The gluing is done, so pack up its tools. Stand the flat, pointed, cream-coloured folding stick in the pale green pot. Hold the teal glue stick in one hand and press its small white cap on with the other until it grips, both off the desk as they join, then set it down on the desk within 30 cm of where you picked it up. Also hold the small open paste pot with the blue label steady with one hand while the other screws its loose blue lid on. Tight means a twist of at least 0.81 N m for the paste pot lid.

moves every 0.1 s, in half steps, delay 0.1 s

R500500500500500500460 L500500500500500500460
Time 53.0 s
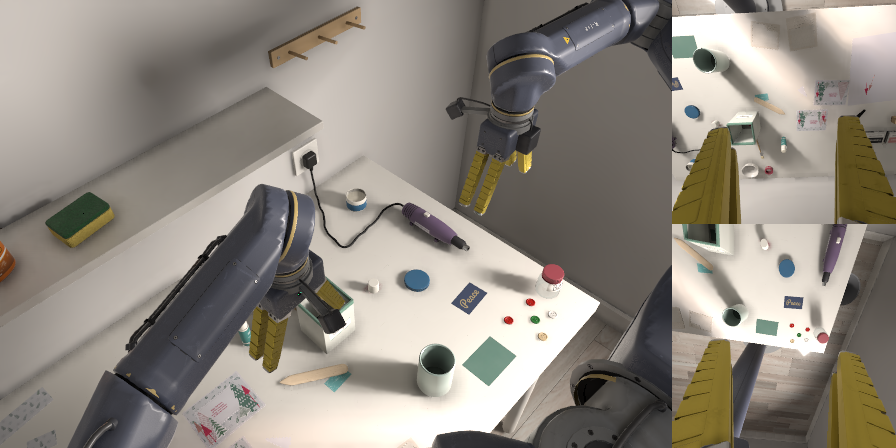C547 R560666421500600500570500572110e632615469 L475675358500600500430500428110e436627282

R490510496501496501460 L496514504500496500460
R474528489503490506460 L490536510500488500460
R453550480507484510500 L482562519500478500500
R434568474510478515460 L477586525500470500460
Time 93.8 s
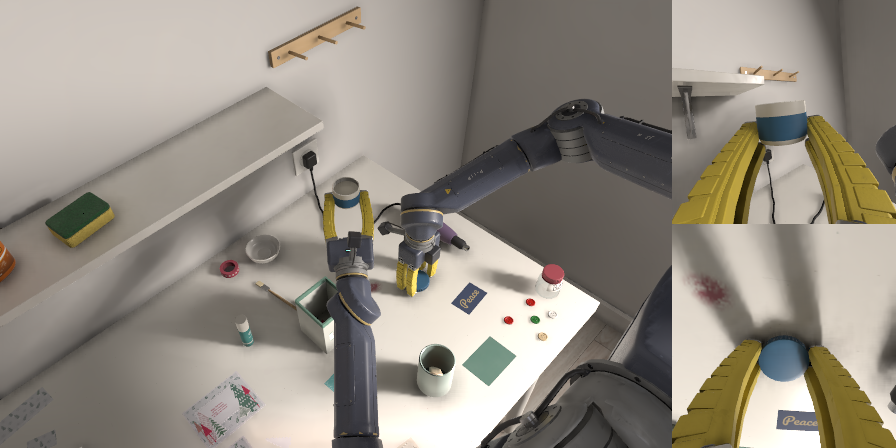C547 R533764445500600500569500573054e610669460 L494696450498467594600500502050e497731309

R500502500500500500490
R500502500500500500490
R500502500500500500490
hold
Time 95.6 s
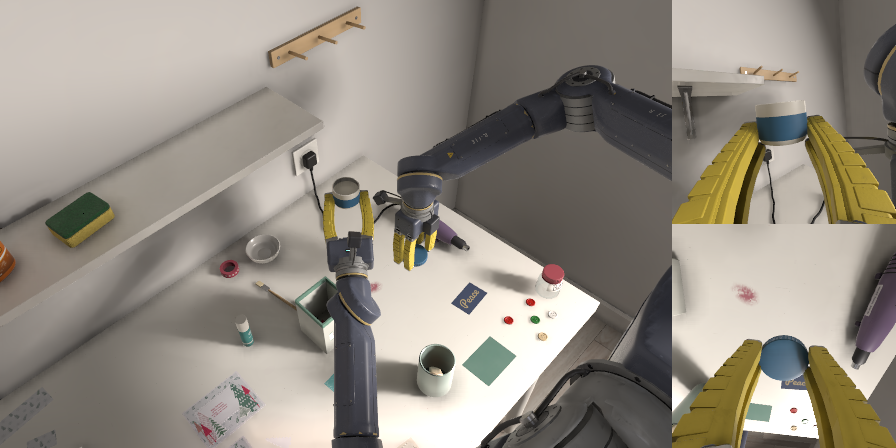C547 R530736446500600500569500573052e610651465 L494696450498467594600500502050e497731309

R482380502e492426503
R480380501
R483380501
R483380501
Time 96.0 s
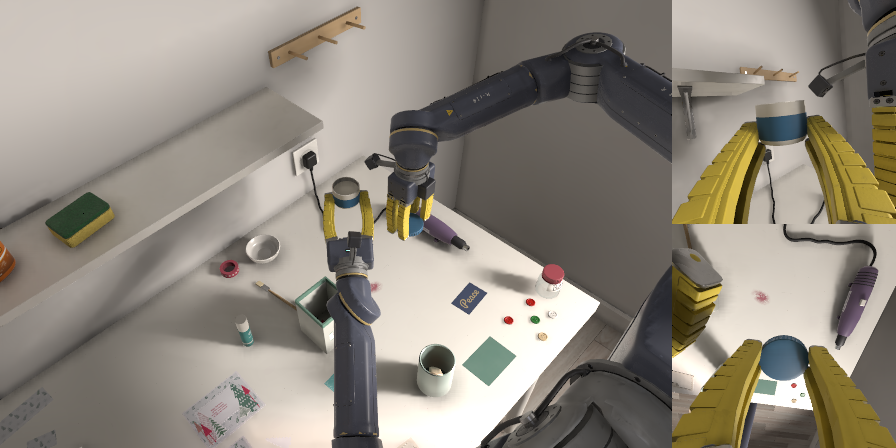C547 R526711446500600500569500573052e609636466 L494696450498467594600500502050e497731309

R482382502
R479388502
R468414502
R455444501e461470480
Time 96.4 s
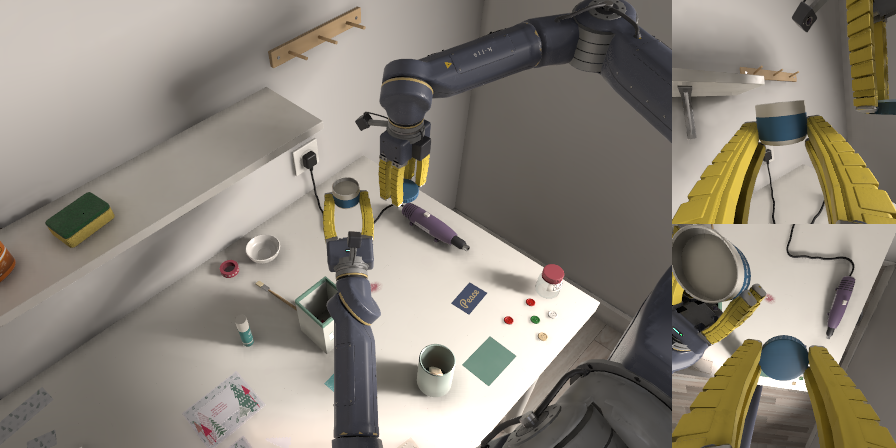C547 R522686446500600500569500573052e606619464 L494696450498467594600500502050e497731309

R442474503e447490478
R435490505e441498475
R435498505
R434500504
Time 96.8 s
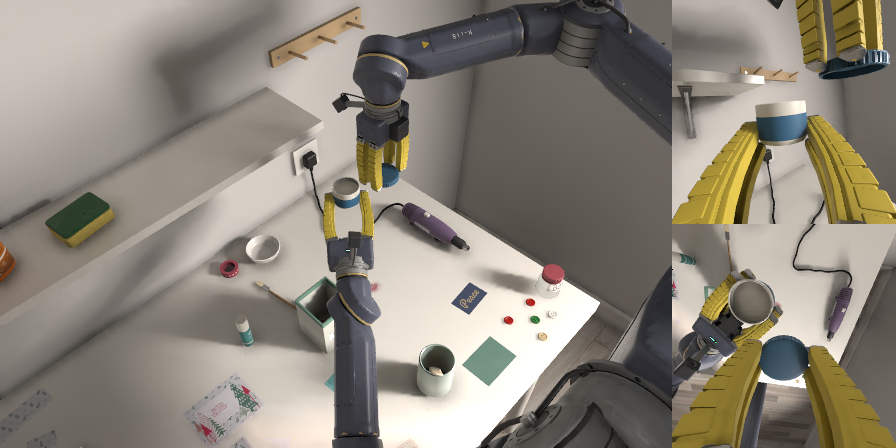C547 R511677447501600499569500573052e596615460 L494696450498467594600500502050e497731309

R432502505
R434508504
R453520503
R476528502
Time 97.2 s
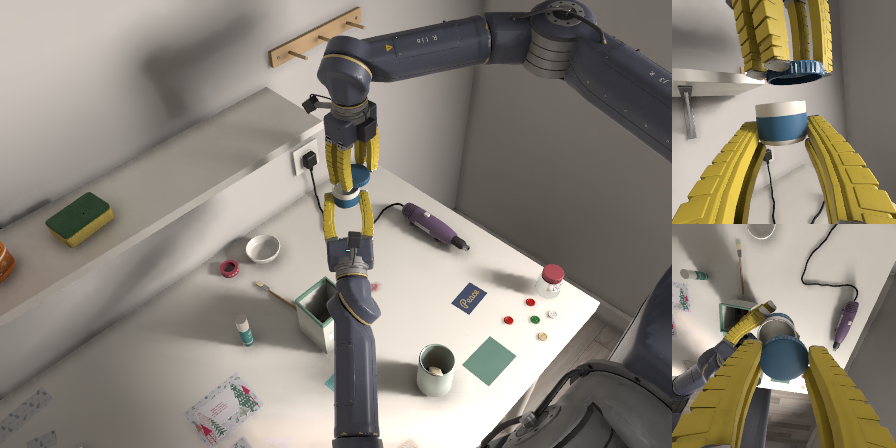C547 R497678448501600499569500573052e583615452 L494696450498467594600500502050e497731309

R493522502
R500510500501500501500
hold
hold
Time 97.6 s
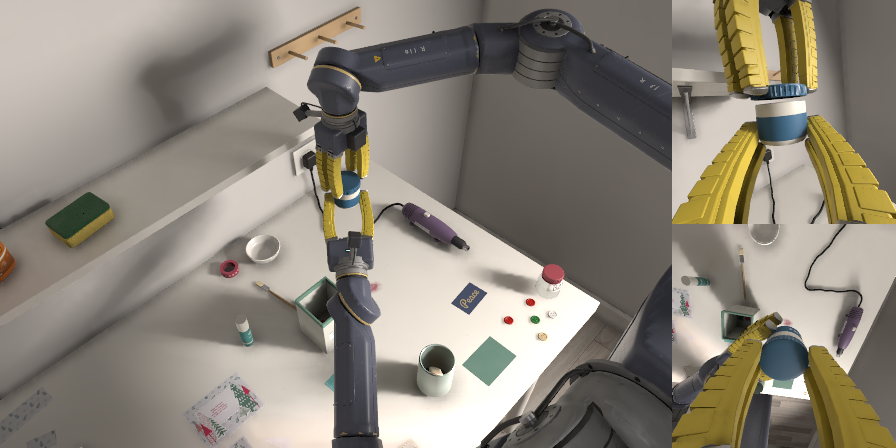C547 R494682448500600500569500573052e580618451 L494696450498467594600500502050e497731309

R500504500499500499500
R500508500
R500510500499500499500
R500508500
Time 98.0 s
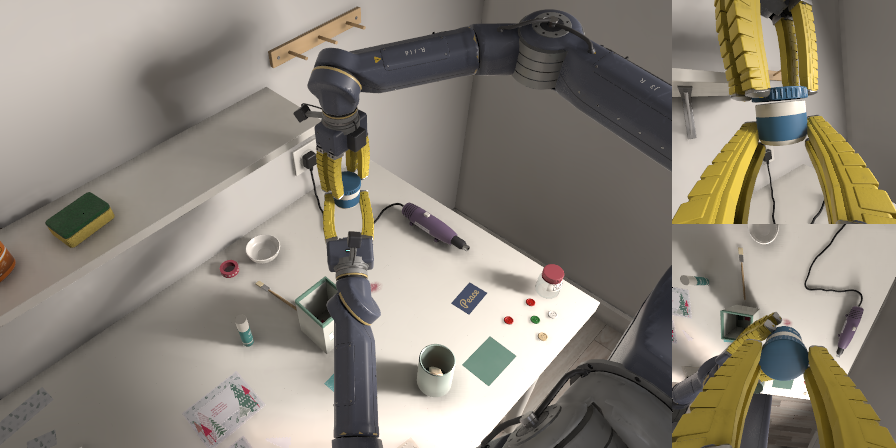C547 R494683448501600499569500573052e580618451 L494696450498467594600500502050e497731309

R500508500
R500508500501504499500
R500504500501528499500
R500500500500556500500
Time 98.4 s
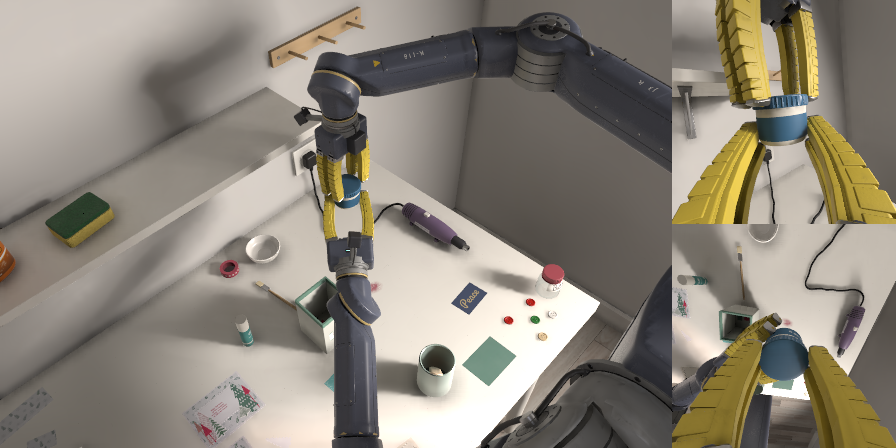C547 R494685448501600499569500572052e579619451 L494696450498467595600500502050e497731309

R500500500500584500500e502518504
R500502500501600499500e500522503
R500502500501608499500
R500502500501610499500
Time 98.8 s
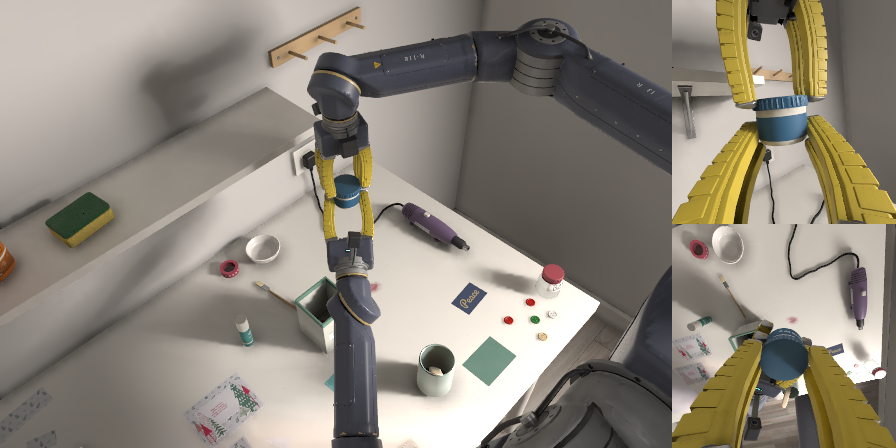C547 R494685448501600499597499525052e579622451 L494696450498467594600499502050e497731309

R500502500501612499500
R500502500501610499500 L500498500500500503500
R500502500500610497500e497524500 L500498500
R500502500500612497500e496526499
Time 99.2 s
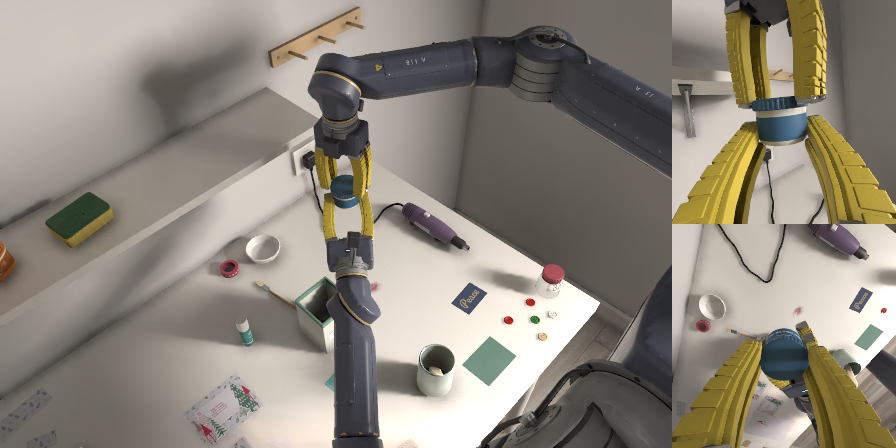C547 R494685448500600500585499447052e580626452 L494696450498468595600499502050e497731309

R500502500500612497500e496524499
R500500500500610497500e496522499
R500502500500610497500
R500502500501610499500
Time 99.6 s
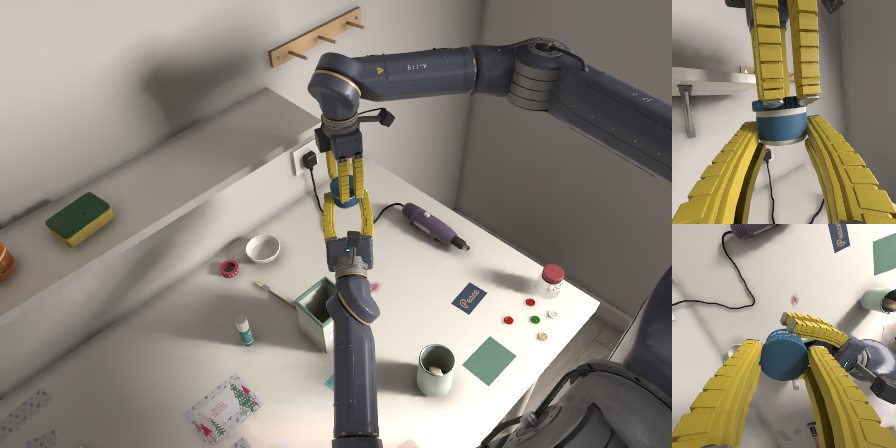C547 R494685448501600499520499402052e580631452 L494696450498468595600499501050e497731309

R500502500501610499500
R500502500501612499500
R500502500501612499500e494530495
R500502500501610499500e494532495
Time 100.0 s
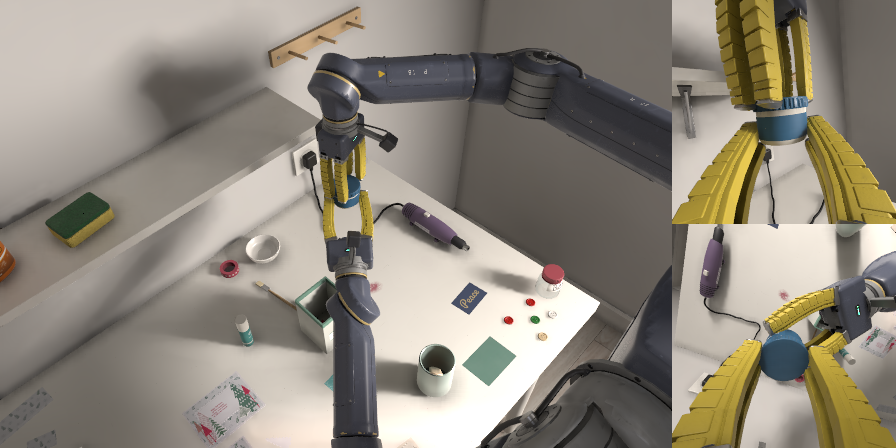C547 R494685448501600499443500418052e579635452 L494696450498468595600500502049e496731309

R500504500500610497500e494530495
R499502501501610499500e494528495
R500502500501610499500
R501502501501608499500
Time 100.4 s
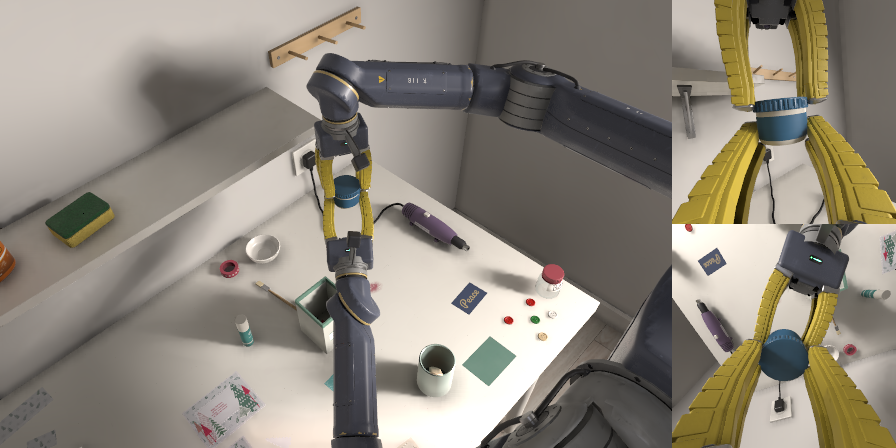C547 R494685448501600500401501485052e578642451 L494696450498468595600500502049e497731309

R500502500501600499500e499506499
R500502500501584499500e503488503
R499502501500552500500e503486503
hold
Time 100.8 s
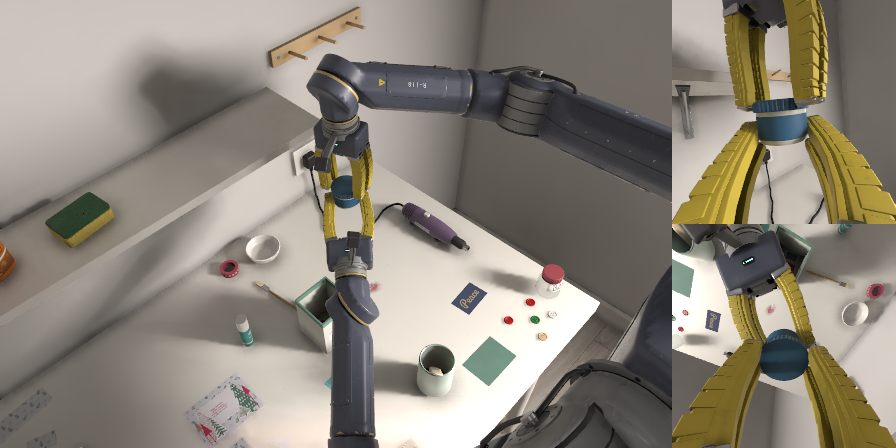C547 R494686448501600500414501552052e578643451 L494696450500467595600499500050e494729308

L500500500501494501490
L500500500501494501490
L500500500501494501490
hold
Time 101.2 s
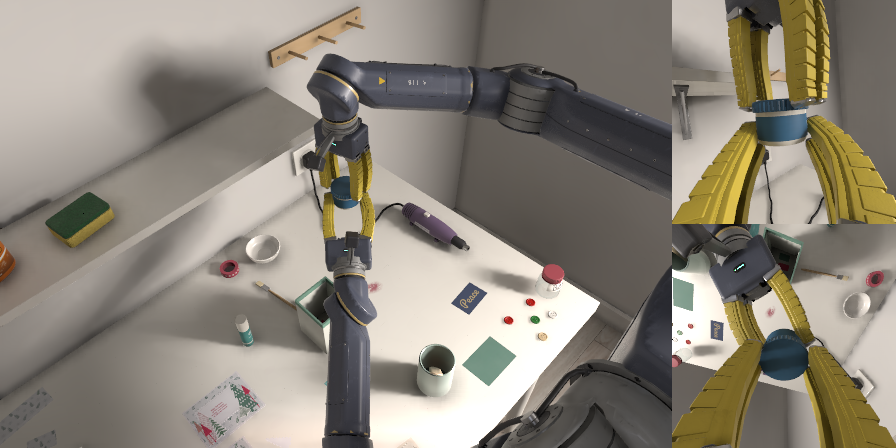C547 R494686448501600499419501558052e578643451 L494696450501467595600499499051e492728308

hold
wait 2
R500500503501524499500e500492500
R500500503501540499500e501486501
R500500503501534499500e501488501 L499500499500494503490
